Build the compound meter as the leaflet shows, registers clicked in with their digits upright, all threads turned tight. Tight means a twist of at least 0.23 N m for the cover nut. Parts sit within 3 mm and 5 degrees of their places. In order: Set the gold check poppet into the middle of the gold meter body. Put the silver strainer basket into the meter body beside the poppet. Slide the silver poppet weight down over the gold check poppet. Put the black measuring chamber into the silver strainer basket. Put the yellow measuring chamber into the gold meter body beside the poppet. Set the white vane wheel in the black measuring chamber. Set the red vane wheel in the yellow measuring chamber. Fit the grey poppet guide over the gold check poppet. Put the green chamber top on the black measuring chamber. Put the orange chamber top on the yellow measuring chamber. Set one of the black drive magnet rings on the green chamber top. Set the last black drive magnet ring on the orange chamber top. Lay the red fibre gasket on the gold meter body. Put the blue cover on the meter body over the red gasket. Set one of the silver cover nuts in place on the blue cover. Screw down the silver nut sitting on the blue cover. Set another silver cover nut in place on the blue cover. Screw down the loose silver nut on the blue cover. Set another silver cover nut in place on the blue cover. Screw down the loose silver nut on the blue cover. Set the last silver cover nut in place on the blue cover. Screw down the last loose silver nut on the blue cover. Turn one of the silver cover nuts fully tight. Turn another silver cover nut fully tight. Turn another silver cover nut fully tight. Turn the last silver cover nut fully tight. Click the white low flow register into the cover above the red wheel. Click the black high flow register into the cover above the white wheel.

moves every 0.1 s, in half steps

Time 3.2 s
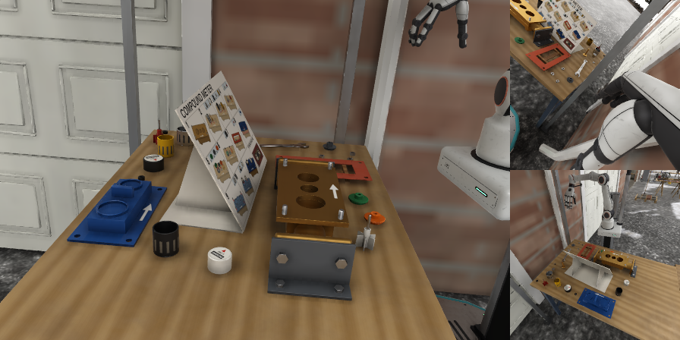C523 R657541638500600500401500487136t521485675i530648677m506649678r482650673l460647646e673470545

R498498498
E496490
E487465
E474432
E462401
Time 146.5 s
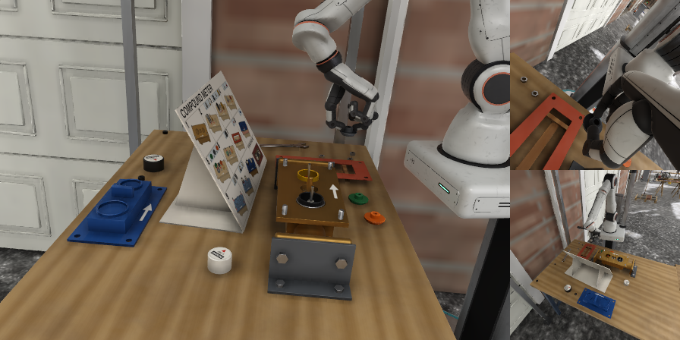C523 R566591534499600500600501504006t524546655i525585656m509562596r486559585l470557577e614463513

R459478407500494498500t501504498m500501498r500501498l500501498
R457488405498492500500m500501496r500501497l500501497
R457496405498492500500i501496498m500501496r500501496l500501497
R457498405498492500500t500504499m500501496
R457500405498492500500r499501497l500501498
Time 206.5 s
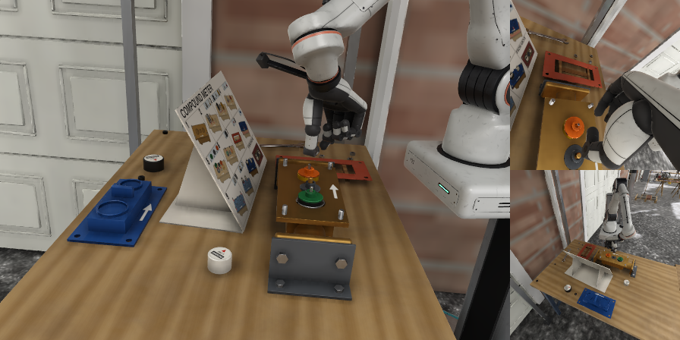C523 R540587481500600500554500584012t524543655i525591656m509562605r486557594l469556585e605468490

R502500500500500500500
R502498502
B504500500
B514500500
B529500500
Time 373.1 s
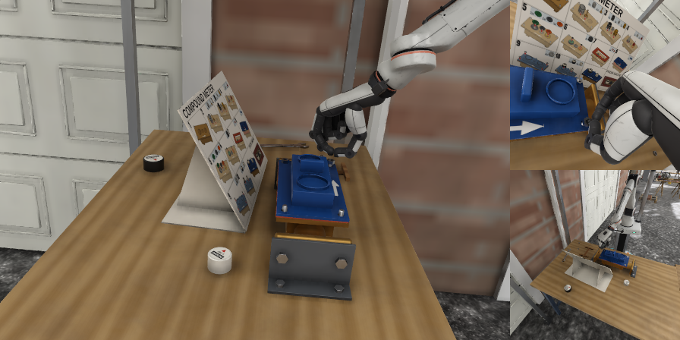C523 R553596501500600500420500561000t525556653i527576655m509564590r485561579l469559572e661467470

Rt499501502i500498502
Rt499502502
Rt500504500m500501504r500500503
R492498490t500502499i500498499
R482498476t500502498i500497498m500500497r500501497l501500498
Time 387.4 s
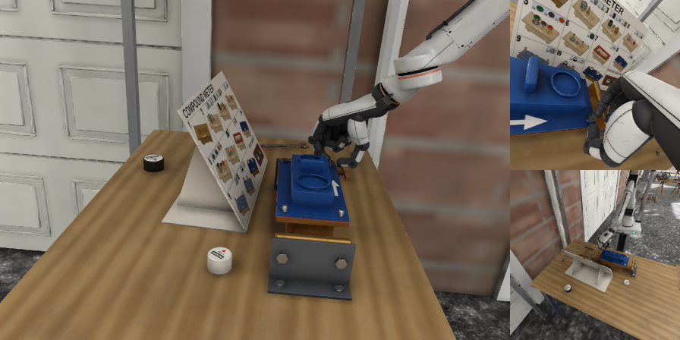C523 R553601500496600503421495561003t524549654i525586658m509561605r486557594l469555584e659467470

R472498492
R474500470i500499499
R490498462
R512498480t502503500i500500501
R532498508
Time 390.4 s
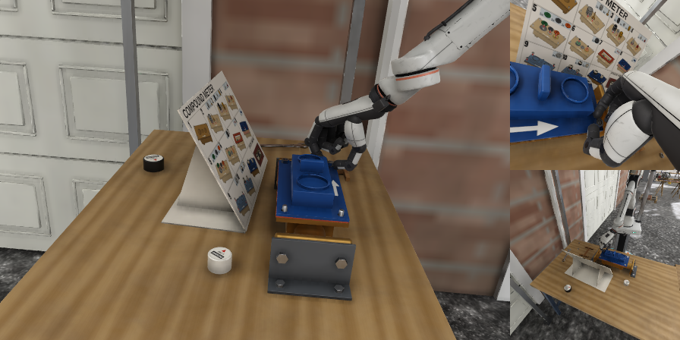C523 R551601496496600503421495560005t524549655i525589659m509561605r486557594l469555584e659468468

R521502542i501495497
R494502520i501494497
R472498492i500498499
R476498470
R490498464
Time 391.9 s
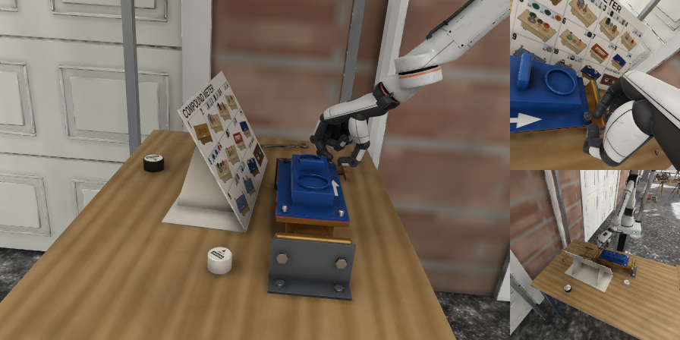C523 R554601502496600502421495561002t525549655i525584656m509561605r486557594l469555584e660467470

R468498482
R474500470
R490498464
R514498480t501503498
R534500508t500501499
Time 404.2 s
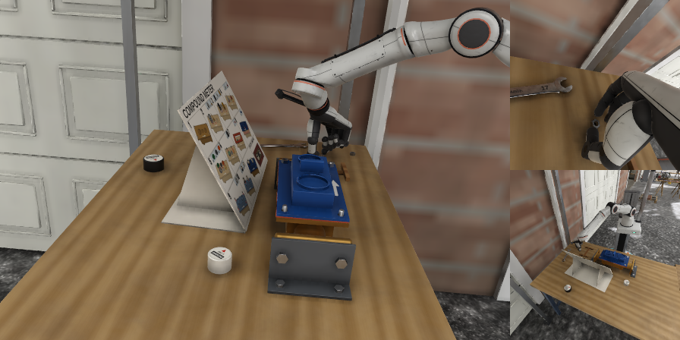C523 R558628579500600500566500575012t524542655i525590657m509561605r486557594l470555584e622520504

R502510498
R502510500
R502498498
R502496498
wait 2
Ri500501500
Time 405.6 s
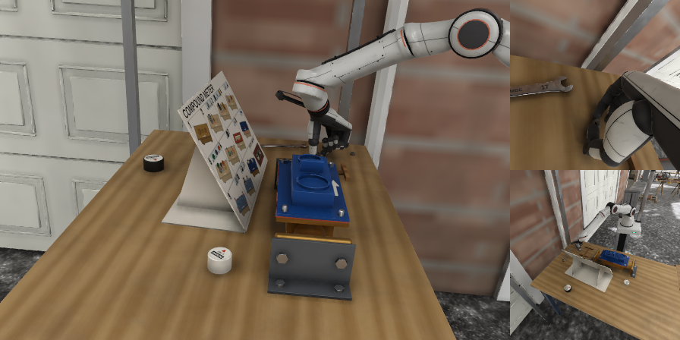C523 R559629579500600500566500575004t524548655i525585657m509561605r486557594l469555584e622521505

Rt500503500i501495500
Rt500499500i500499500
Rt500501499i500498499m500500499r500500499l501500499
Rt501504497i501496497m500500496r500500496l501501496
Rt501506497i501495497m500499495
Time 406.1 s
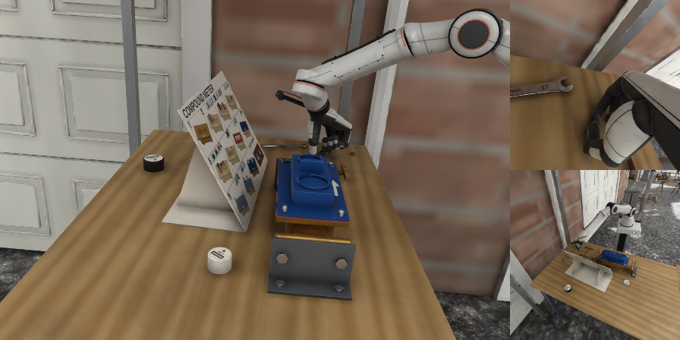C523 R559629579500600500566500575002t524548655i526582657m509561605r486557594l470555584e622521505

Rt501505498m500500495r500500496l501501496
Rt500506498i500494498m500500495r500500496l501501497
Rt500504499i500496499m500500495r500500496l501501497
Rt500503499i500497499m500500496r499500496l500501497
Rm500501496r499501496l500500497
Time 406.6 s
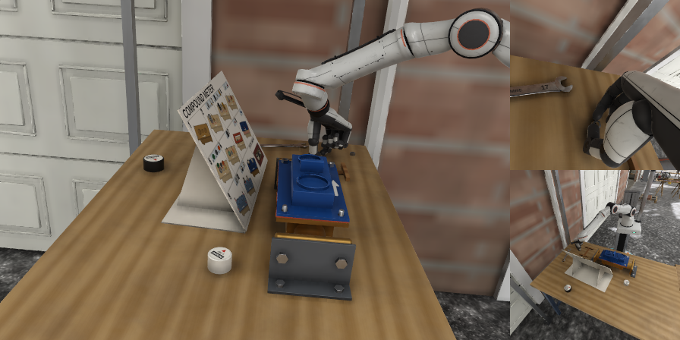C523 R559629579500600500566500575001t524549654i526582657m509561596r486557587l470557578e622521505

Rl500500498
Rm500501499r500502499
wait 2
R502494498
R502478498
R502454496
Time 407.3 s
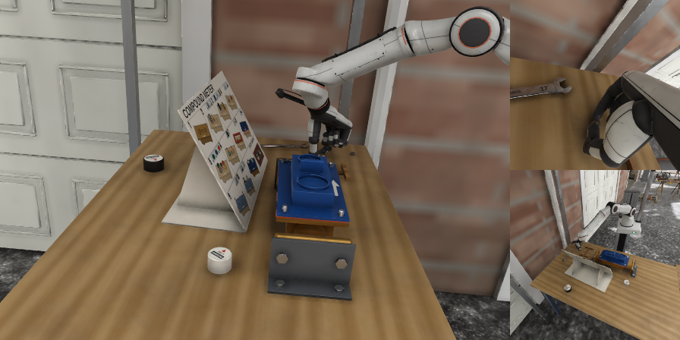C523 R559626579500600500566500575002t524549654i526582657m509562594r486559584l470558576e622520504

R500426488500502502500
R500406478
R500400460500502500500m500500501l500500501
R499406442500504498500m500501500r500501499l501500500
R497418426t500504498i501496498m500501498r499501498l500501499
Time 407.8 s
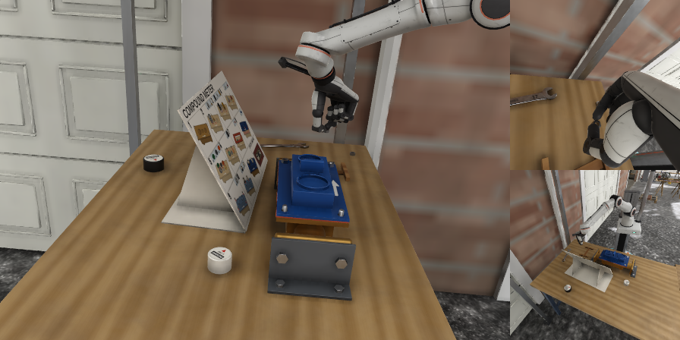C523 R558602569499600501568500573002t524549654i526582657m509563594r486559584l470558576e627505498

R497430414498504498500t500505498i501495497m500501497r499501497l500501498
R497442404m500501497r499501497l500501498
R497452400498504498500t501506498i501494497m500500497r500501497l500501498
R497460394498504498500m500500498r500501498
R495468390500504500500
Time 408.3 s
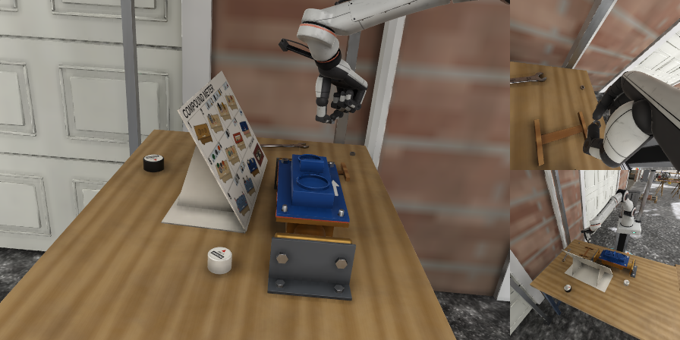C523 R556588543499600500570500571002t525549655i526582657m509564589r486561580l469559573e630493486

R495474390500504500500r500501499
R495480392498506498500
R495484390
R495488388498504498500
R495490390498504500500
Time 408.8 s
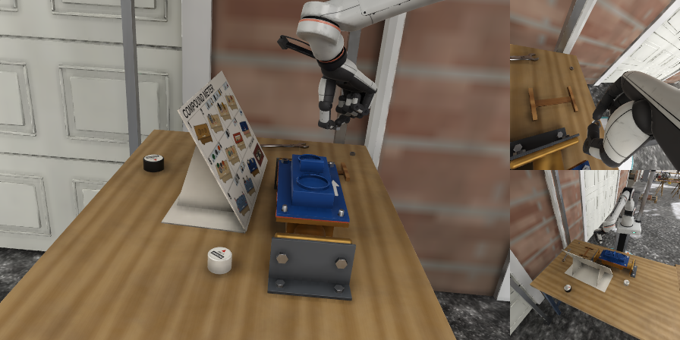C523 R554584513499600501573500568002t525549655i526582657m509564589r486561580l469559573e631488473

R495494390498504500500
R495498390498506500500
R495500390
R495500390496504498500
R495498388496504500500t500505498i501495498l501500499
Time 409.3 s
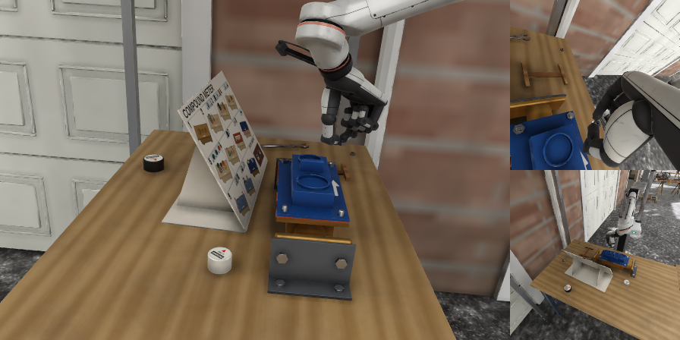C523 R552583483500600501576500565002t525549655i526582657m509564589r486561580l469559573e630489462

R495498390498504500500
R495500392498504500500t500506497i501494497
R493502392498504500500
R495502394t500507497
R495508392498502500500
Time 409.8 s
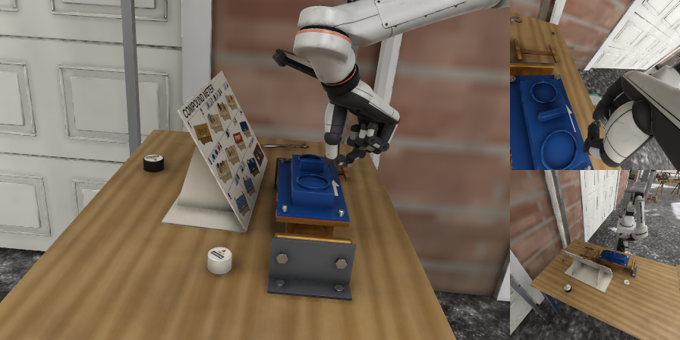C523 R550583453500600501578500562002t525549655i526582657m509564589r486561579l469559572e627494450

R495516396498504500500
R495530412
R495544432
R497546460
R500540482
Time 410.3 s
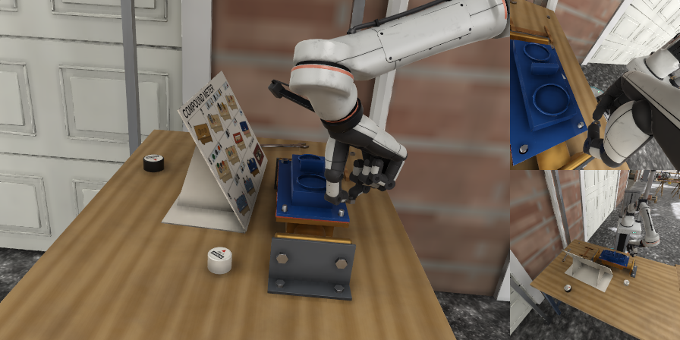C523 R549592434500600501579499561002t524549655i526582657m509564589r486561579l469559572e622505440

R500524496496502502500
hold
hold
Rt500505498i501495498
Rt500503499i501496499m500500501l500500501
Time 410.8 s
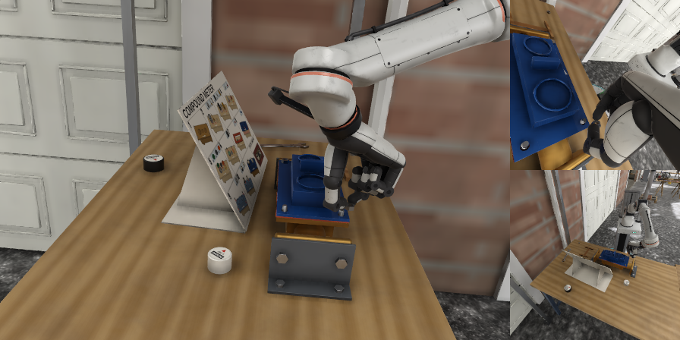C523 R549595433500600500580501560002t524549655i526582657m509564589r486561579l469559572e621506439

Rm500500503r500499502l501499502
R502500502m500499504r500499503l501499503
R502500504i500497498r500499503l501499503
Rm500499502r500499502l501499502
hold
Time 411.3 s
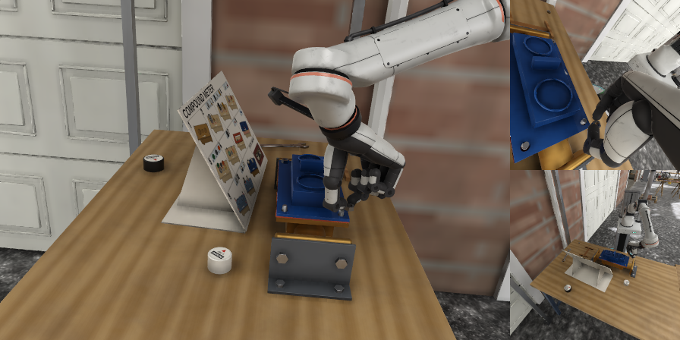C523 R549596434500600500580501560002t524549655i526581657m509562594r486560583l469558575e621506440

hold
R502498504
R500498508
R498498512
R496498512
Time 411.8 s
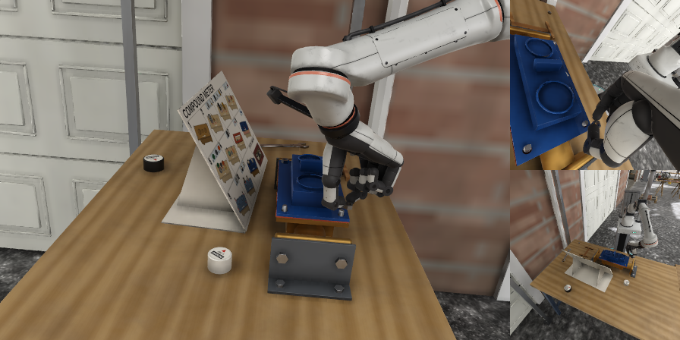C523 R548596435500600500580501560002t524549655i526581657m509562594r486559583l470558576e621506440

R498500512
R498500512
R498500512
R498502510
R498504510
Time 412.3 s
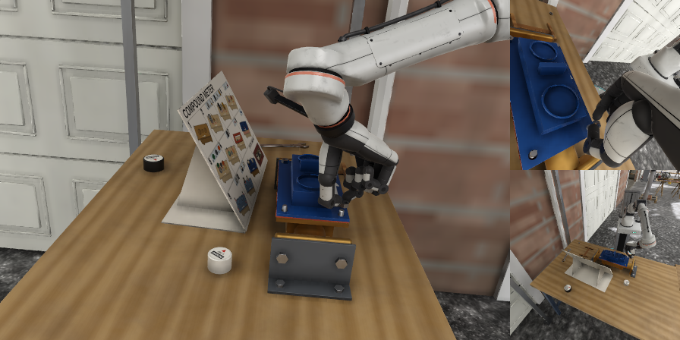C523 R547597438500600499580501560002t524549655i526581657m509562594r486559583l470558576e621506441

R498506508
R500508504
R502508502
R502506502
R502504502
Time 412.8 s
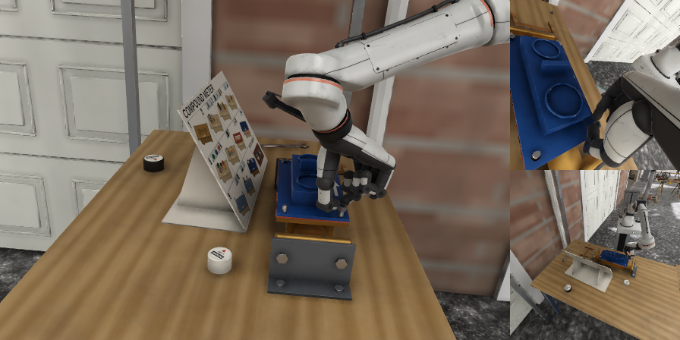C523 R547599439500600500580501560002t524549655i526581657m509562594r486559583l470558576e620507442

hold
R502502500
hold
R504502502
R502498502m500500501
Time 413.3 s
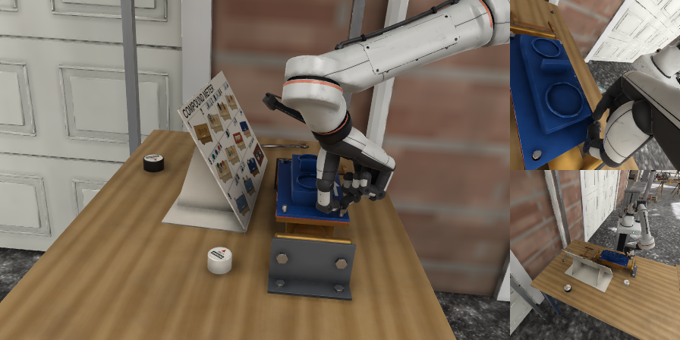C523 R547599438499600500580501560002t524549655i526581657m509562594r486559583l470558576e620508442

Rr500500501l500500501
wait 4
Rt500502499i500498499
Rt500501500i500499500
Rt500499500i500501500
Rt500498500i500502500
Rt500497500i500503500
Rt500496500i499505500m500500502r500499502l500499502
Rt500498500m500500503r500500503
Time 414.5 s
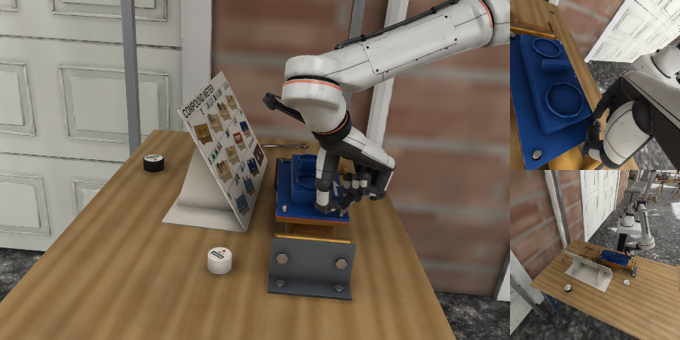C523 R546599438500600500580501560007t524546655i525586657m509562596r486559586l469557578e620508441

R504498502m500500508r500501505l500500502
Rm500500508r500501504l501500502
Rr500500503l501500502
R502500500502500500500m499500503r499499502l500500502
R502502496504500496500r500499502l500500502
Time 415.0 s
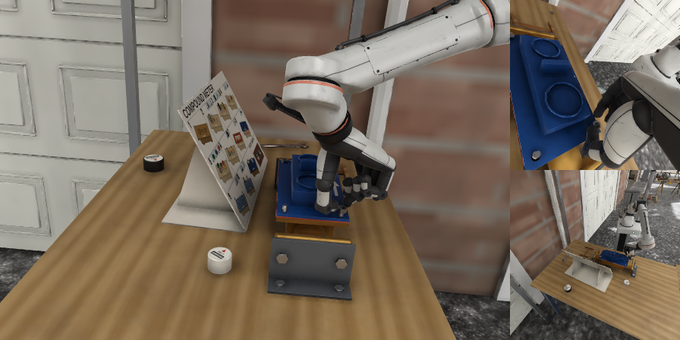C523 R547599438500600501580500560008t524545655i525588657m509562604r486559591l469557581e620508441

R504504492504500494500m500500501r500499502l500500502
R504504490504500494500m500500501r500499502l501500502
R504504494l501500502
R504508498r500499502
R504510502r500499501l500499501
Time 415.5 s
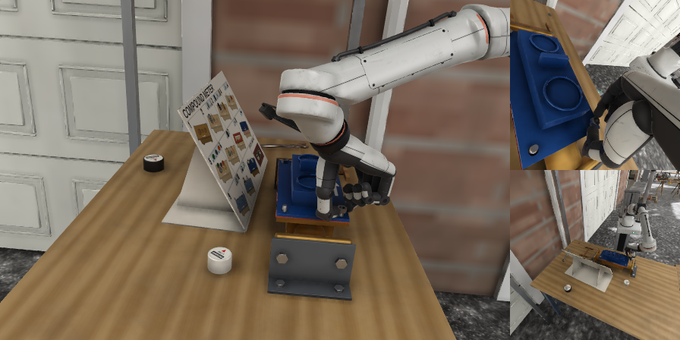C523 R547602437504600503580495560008t524545655i525588657m509561605r486557594l470557584e618513439

R502510502l500499501
R502498502
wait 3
Rt500501500
hold
Ri500499500
R508498494i500498499
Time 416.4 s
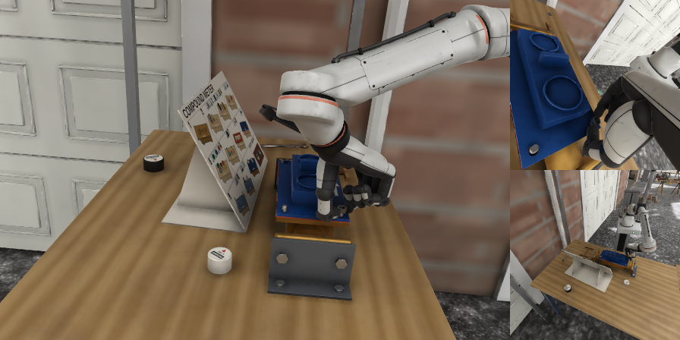C523 R548602436504600503580495560007t524546655i525588657m509561605r486557594l469556584e618513439

R518496482t501509497i502491496m500500498r500500498l501500498
R516494494t502520490i504480489m500500496r500500496l501501496
R504494524t504529484i506473483m500500495r500500496
R486496538t500495502i499503503m500501503r500500502l500500502
R464494540m500501501r500501500l500500501
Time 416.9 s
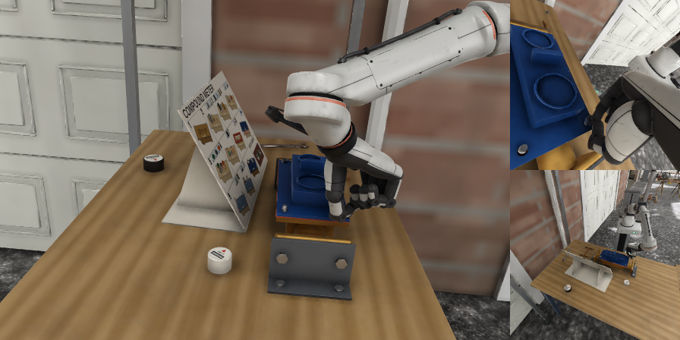C523 R550602435504600502580495560000t521558650i527575652m509561601r486557591l470556581e619510439

R460496528m500501499r500501498l500500499
R474500500
R512504470t502501500i500500499
R536498468t500500501i500501500m500500503r500500503l500500502
R534496485r500500503
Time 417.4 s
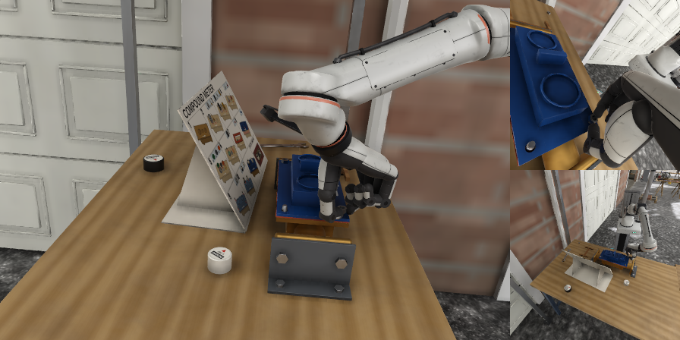C523 R549601434503600503580496560003t524549654i525585657m509562602r486557591l469556581e618513439

R514496504r500500503
Rm500500503r500500502l501500502
hold
hold
R502498512l500499501
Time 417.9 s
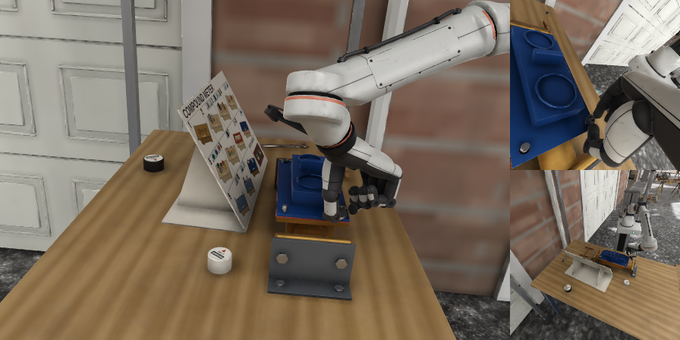C523 R550601435504600503580495560003t524549655i526585657m509562605r486558593l470556584e619510439

R498496526
R484496530
R468498528
R476502504t503505498
R496502474
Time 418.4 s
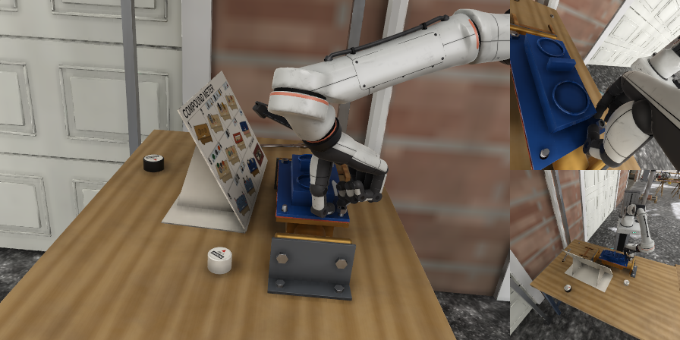C523 R545601438504600502580495560003t524549654i526585657m509562605r486557593l469555585e616516441

R520498464t501501500
R536498472t500499500
R528496496i500495499
R508496530i500497499
R485496540i500499500
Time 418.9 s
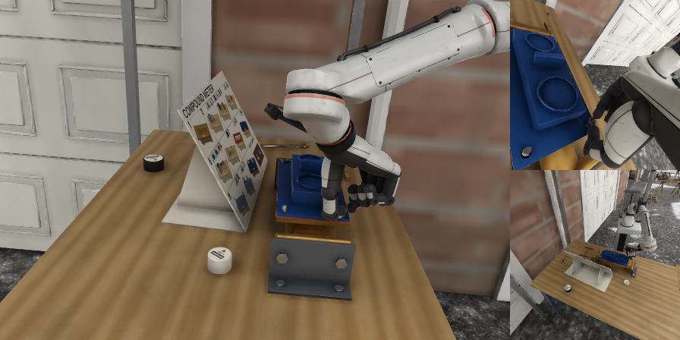C523 R549601437503600503579496561007t522545655i525584657m509562605r486557593l469555585e619510439

R468500530
R476502504t502505499
R496500472
R520498464t500501500
R538498472i500498499
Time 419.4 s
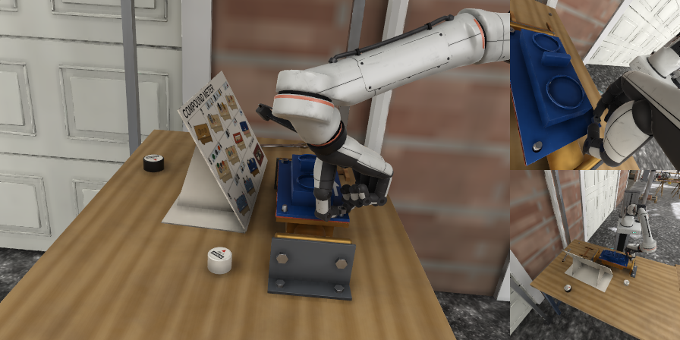C523 R547601435504600503580495560004t525549654i525588658m509562605r486557593l469555585e617515439

R528496496i500495498
R508496528
R485498540
R468500532i500500499
R478502504i500501500
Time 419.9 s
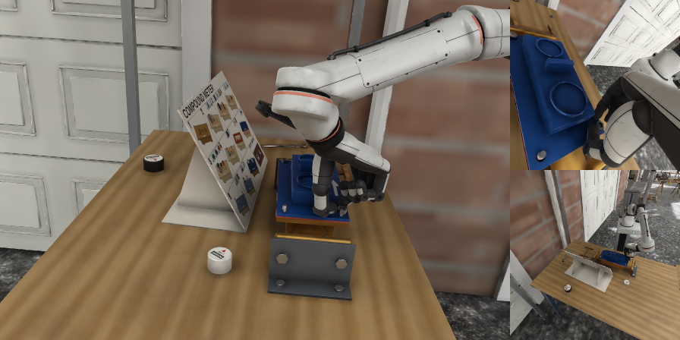C523 R545601440504600503580495560004t524548655i525584656m509562605r486557593l469555585e617514441

R498500472i500501500
R520498464i500500501
R536500472
R528498498i500494498
R508496530
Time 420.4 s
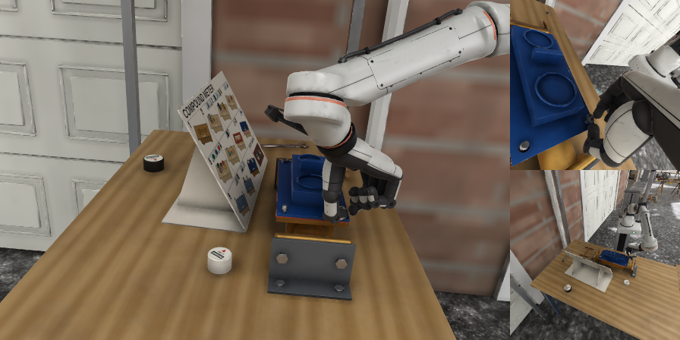C523 R550601435503600503580496560003t524549655i525584657m509562605r486557593l469555585e619511438

R485496540i500499499
R468498530
R476502504
R496502474
R520498466
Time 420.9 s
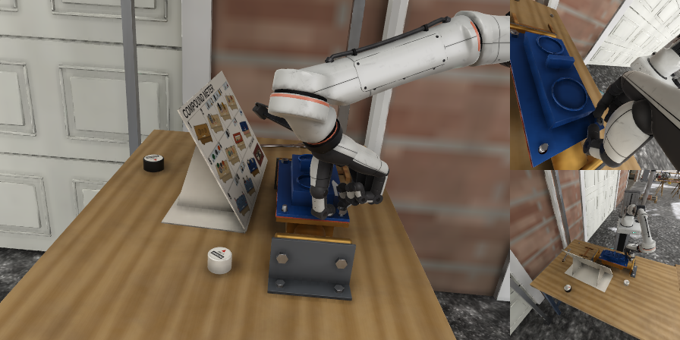C523 R545601437504600503580495560005t524549654i525588657m509562605r486557593l469555585e616516440

R538498472i500498500
R530496496
R508496528i500497499
R484498538i500499500
R468500530
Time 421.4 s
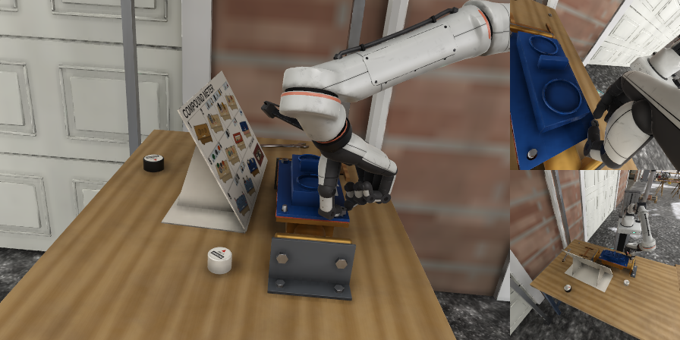C523 R547601439503600503579496561006t523546655i525584657m509562605r486557593l469555585e619511440

R476502506t503504499
R496500474
R520498464t500501500
R538498472t500499500i500498499
R528498498i500495498
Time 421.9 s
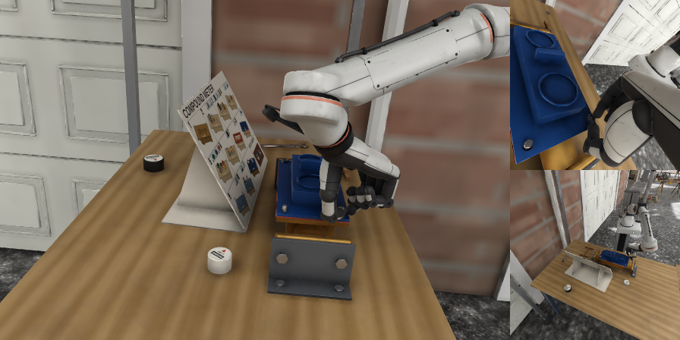C523 R549601434503600503580496560003t525549655i525585657m509562605r486557593l469555585e618512438

R508496530
R484498538
R468500530t501502500i500500499
R476502504t502504499i500501500
R496500474i500501500
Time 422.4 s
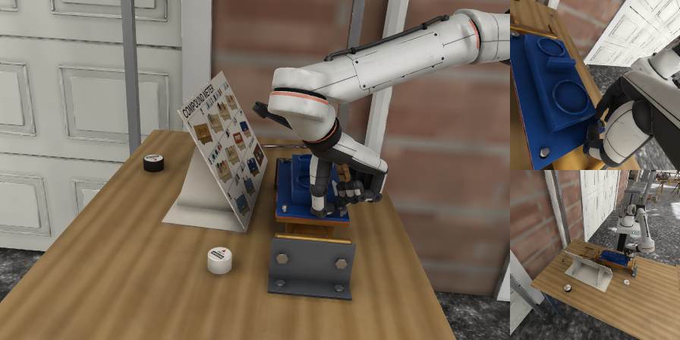C523 R545601438504600503580495560004t524548655i525586657m509562605r486557593l469555585e616516440

R520498464t500501500i500500501
R538500468i500497499
R532498482i501494498
Ri500496499
Ri500499500
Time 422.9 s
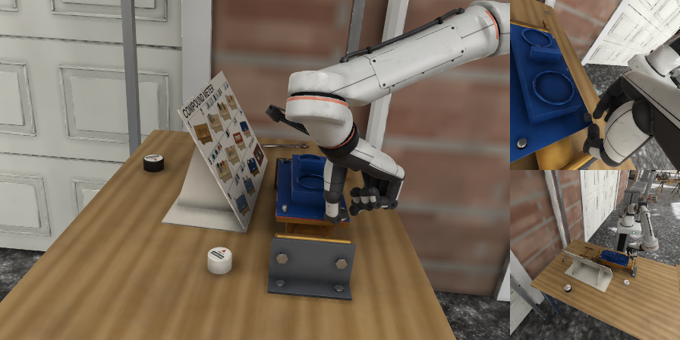C523 R550601433503600503580496560003t524549655i526584656m509562605r486557593l469555585e619510438

hold
Ri500501500
R500498518
R496498536
R482498538
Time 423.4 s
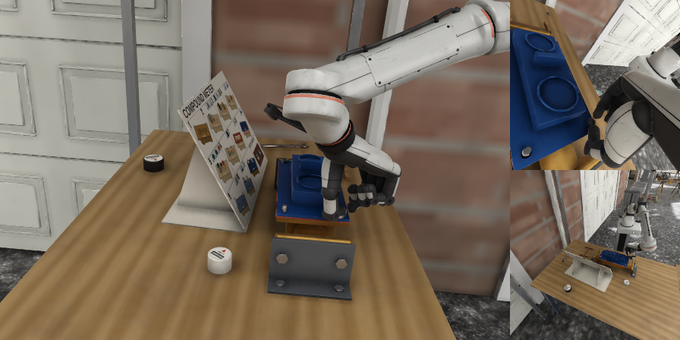C523 R549601437504600503579496561006t522546656i525585657m509562605r486557593l469555585e619510439

R468500530
R476502504t503504499
R496500474
R520498464
R538500470t500499500
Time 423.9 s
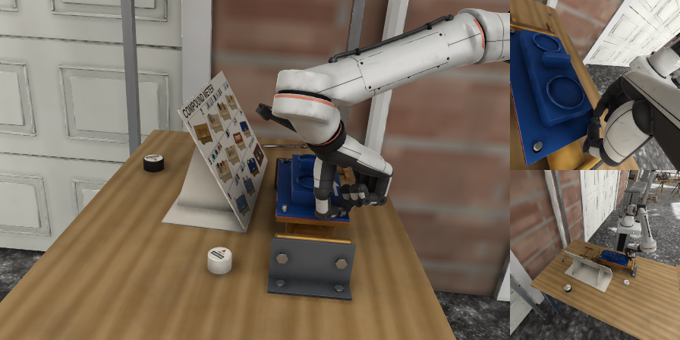C523 R547601435504600503580495560004t525550655i525588658m509562605r486557593l469555585e617515439

R530498496i500495499
R508496528
R484496538i500499500
R468498530t502503499
R476502504
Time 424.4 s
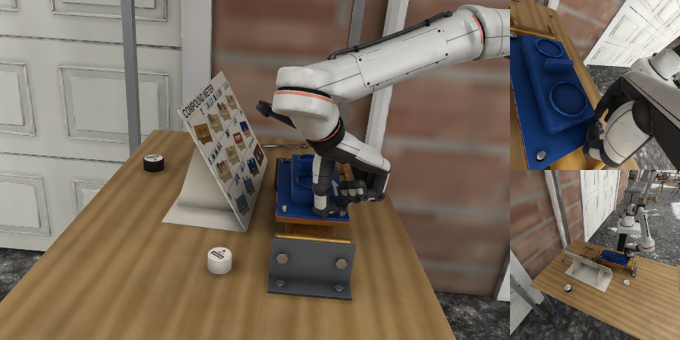C523 R545601440504600503580495560004t524548655i525584657m509562605r486557593l469555585e617513441

R496502474
R520498464
R540498467
R530498496
R508496530i500497498
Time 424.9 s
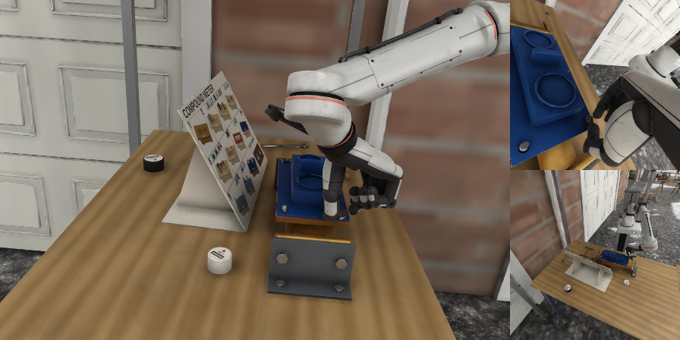C523 R550601434503600503580496560003t525549654i525585657m509562605r486557593l469555585e619510439

R484498538i500499499
R468500532
R476502504
R496502474
R520498464
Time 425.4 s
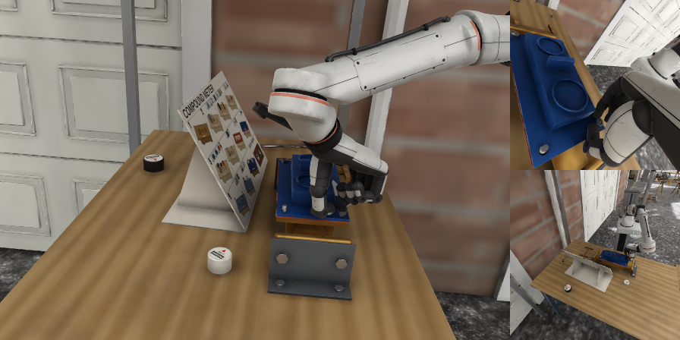C523 R545601437504600503580495560005t525549654i525588657m509562605r486557593l469555585e616516440

R538500468i500498500
R528498496i500496499
R508496530
R484496540t500499500
R470500530t501502499
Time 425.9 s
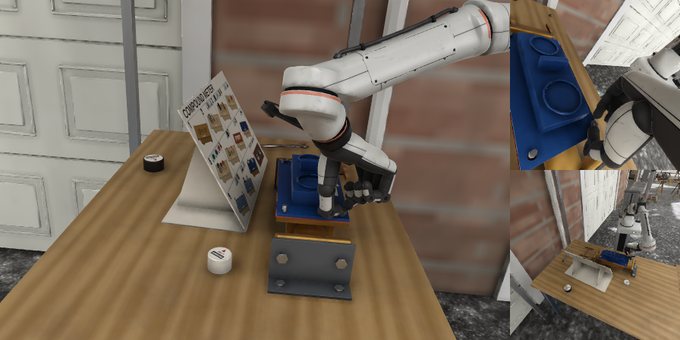C523 R547601439503600503579496561006t523546655i525585657m509562605r486557593l469555585e619511440

R478504504t502504499
R496502474
R520498466t500501500
R538498470
R528498498t500499500
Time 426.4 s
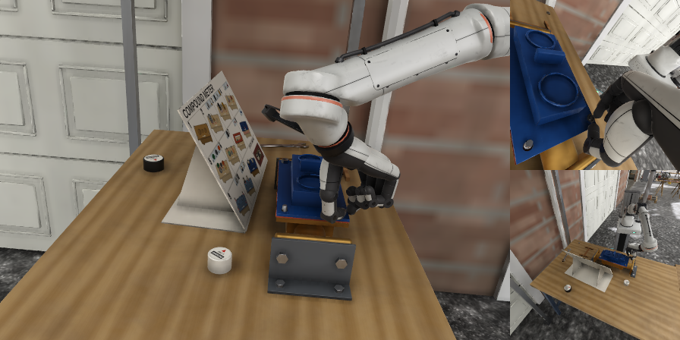C523 R548601434504600503580496560003t524549654i525586657m509562605r486557593l469555585e618512438

R508498528
R484498538
R468498530t502503499
R476502506
R496502474
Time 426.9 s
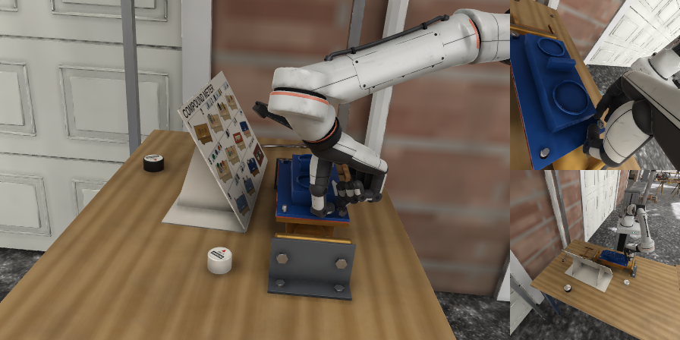C523 R545601438504600503580495560003t525549654i525585657m509562605r486557593l469555585e616515440

R520498464
R538498468
R528498498
R508498530
R484496540
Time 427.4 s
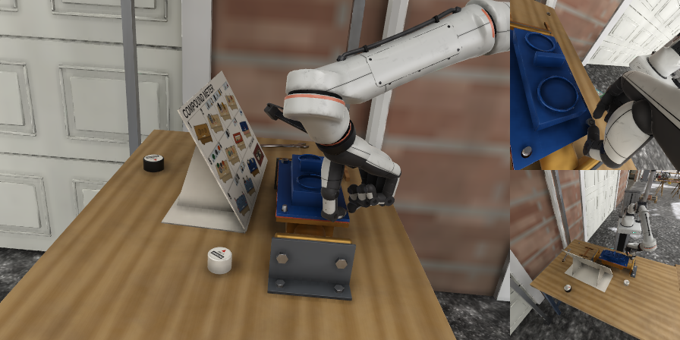C523 R549601436503600503579496561006t523546655i525585657m509562605r486557593l469555585e619510439

R470498530
R478504504
R496502474
R520498466
R536498470
